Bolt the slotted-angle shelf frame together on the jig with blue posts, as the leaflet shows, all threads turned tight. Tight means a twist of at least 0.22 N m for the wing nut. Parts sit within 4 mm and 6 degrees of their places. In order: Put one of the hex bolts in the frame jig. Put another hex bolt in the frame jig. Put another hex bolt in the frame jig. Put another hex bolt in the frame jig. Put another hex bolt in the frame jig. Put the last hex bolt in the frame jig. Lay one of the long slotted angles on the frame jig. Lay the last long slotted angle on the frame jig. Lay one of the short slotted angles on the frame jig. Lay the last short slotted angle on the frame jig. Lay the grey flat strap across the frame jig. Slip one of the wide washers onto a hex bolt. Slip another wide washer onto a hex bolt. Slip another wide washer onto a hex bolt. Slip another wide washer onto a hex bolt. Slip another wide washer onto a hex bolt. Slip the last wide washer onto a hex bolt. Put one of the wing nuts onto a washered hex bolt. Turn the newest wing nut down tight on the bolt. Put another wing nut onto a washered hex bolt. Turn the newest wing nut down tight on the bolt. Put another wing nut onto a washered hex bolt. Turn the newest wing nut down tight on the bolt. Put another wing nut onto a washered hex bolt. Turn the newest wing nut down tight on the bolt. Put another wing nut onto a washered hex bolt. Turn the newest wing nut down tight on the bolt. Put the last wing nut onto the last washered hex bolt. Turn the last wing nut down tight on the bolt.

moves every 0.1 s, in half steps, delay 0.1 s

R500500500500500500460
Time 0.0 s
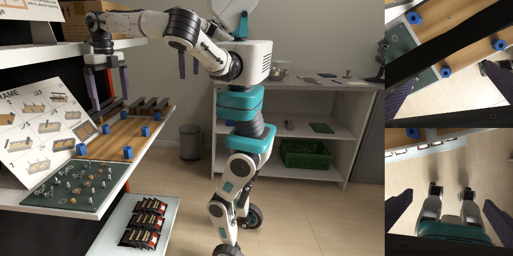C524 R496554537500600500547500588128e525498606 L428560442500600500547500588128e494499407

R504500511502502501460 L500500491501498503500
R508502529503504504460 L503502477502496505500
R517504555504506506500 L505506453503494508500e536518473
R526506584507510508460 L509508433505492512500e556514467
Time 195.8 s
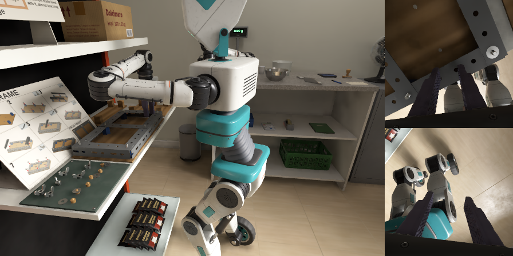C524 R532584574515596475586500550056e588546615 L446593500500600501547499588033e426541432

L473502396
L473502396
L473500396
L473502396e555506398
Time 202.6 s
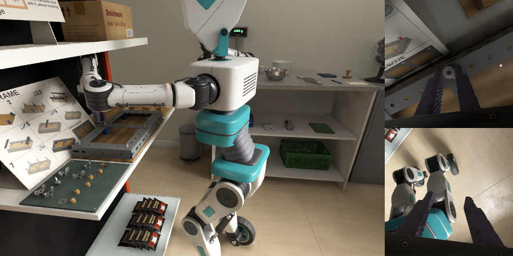C524 R532584575515596475586500551056e588546615 L395593484500600500547500588022e427546420

L500500500
hold
hold
L504502497
L507502495
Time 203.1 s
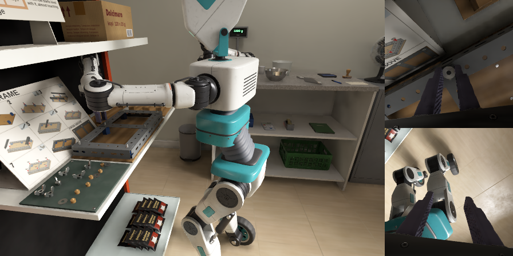C524 R532584574515596475586500551056e588546615 L395593485500600500548500588022e427546420

L512502493
L517502493
L512502495
L506502496
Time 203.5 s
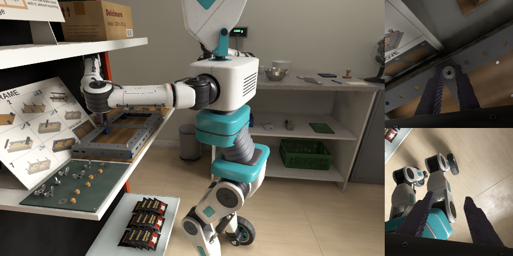C524 R532584574515596475586500551056e588546615 L398594484500600500548500588022e428546418

hold
hold
hold
L500502500
hold
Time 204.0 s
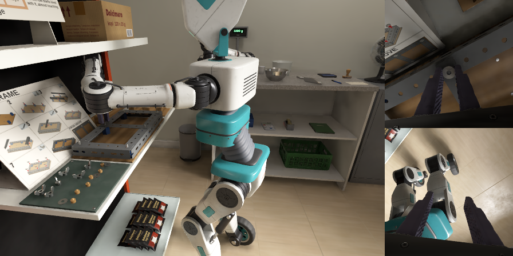C524 R532584574515596475586500551056e588546615 L399594484500600500547500588022e428547417

L500506500
L500508500
L500510500
L500510500
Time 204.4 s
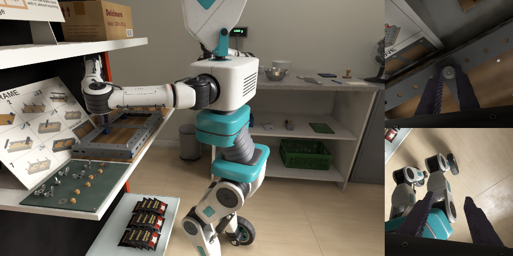C524 R532584574515596475586500551056e588546615 L399596484500600500547500588022e428547417

L500510500
L500510500
L500510500
L500506500
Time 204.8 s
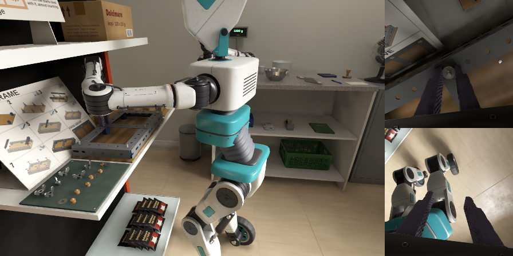C524 R532584574515596475586500551056e588546615 L399598484500600500548500588022e428548417

L500506500
hold
hold
L500500500
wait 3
L500500500500500500511
hold
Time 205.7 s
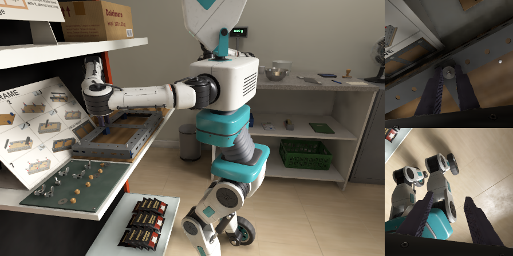C524 R532584574515596475586500550056e588546615 L399598484500600500548500588022e428548417

hold
hold
hold
hold
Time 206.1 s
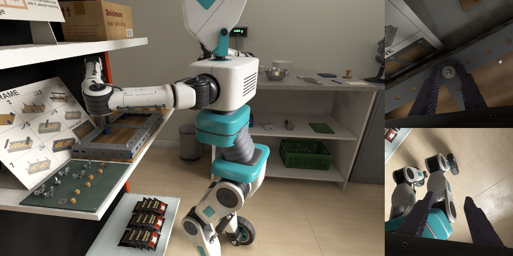C524 R532584574515596475586500551056e588546615 L399598484500600500547500588033e428548417

L503502499
L509504495
L521506488
L534508481
L545506473
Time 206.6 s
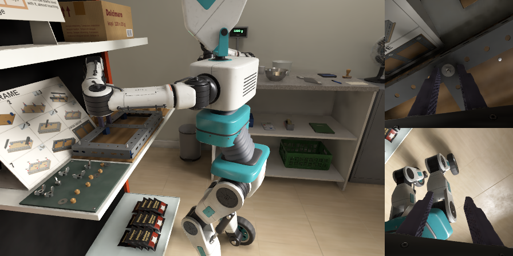C524 R532584575515596475586500551056e588546615 L401598483499600500548500588033e428548415

L546500465
L537496451
L520492432
L505492413
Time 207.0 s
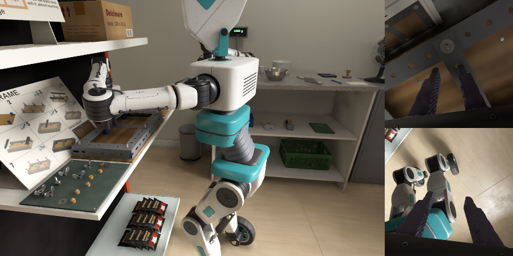C524 R532584575515596475586500551056e588546615 L409597475499600500548500588033e432549406

L500496400
L500498395
L500500395
L498500396
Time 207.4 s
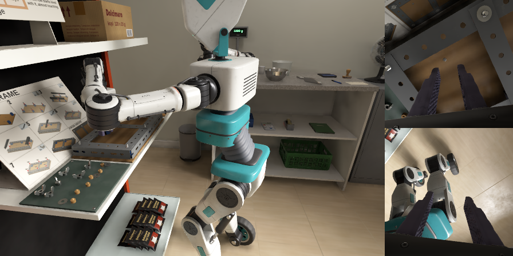C524 R532584574515596475586500551056e588546615 L410596455500600501547500588033e442549389

L498500396
L498500394
L498500394
L498500394
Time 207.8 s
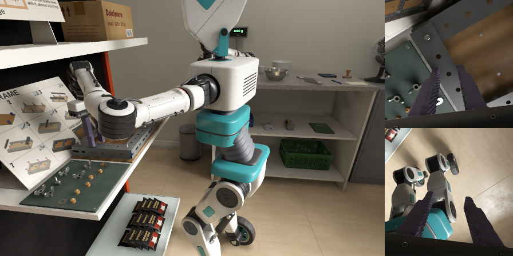C524 R532584574515596475586500550056e588546615 L410596432500600501548500588033e456549375

L500504395
L499508397
L498510396e551502474
L498512394e545504480
